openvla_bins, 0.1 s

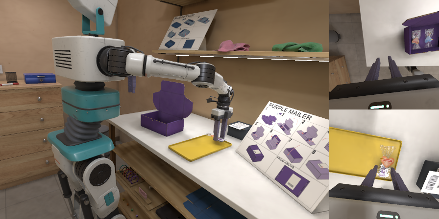R 299 153 1077, -4 96 27, 78 -13 61, 49. L -230 -129 1375, -5 96 26, 72 22 -66, 30. Base. Camera 459, 5 -96 -26

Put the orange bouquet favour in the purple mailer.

128 127 128 128 128 128 89 128 128 128 128 128 128 60 128 128 128
